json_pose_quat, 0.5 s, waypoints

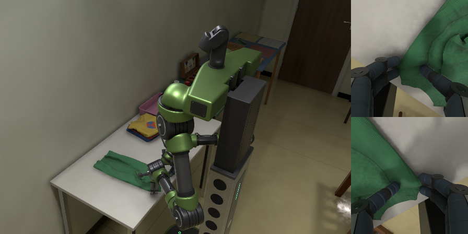R 250 -62 19, 2 4 -100, -54 -84 -5, 31, tips 0 -24 145, 12 24 147, -12 23 147. L 253 71 20, 3 -3 -100, 62 -78 4, 31, tips 0 25 145, 12 -24 146, -12 -23 146. Base. Camera -393 1144 1328, 38 -74 -55, -86 -50 8
{"right": {"position": [0.250, -0.062, 0.019], "rotation": [0.023, -0.959, 0.282, -0.004], "gripper": 0.031, "thumb": [0.000, -0.024, 0.145], "index": [0.012, 0.024, 0.147], "middle": [-0.012, 0.023, 0.147]}, "left": {"position": [0.253, 0.071, 0.020], "rotation": [0.020, 0.945, 0.328, 0.008], "gripper": 0.031, "thumb": [0.000, 0.025, 0.145], "index": [0.012, -0.024, 0.146], "middle": [-0.012, -0.023, 0.146]}, "base": [0.000, 0.000, 0.000]}

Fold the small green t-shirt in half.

{"right": {"position": [0.251, -0.062, 0.015], "rotation": [0.023, -0.960, 0.279, -0.004], "thumb": [0.000, -0.025, 0.145]}, "left": {"position": [0.253, 0.071, 0.015], "middle": [-0.012, -0.023, 0.147]}}
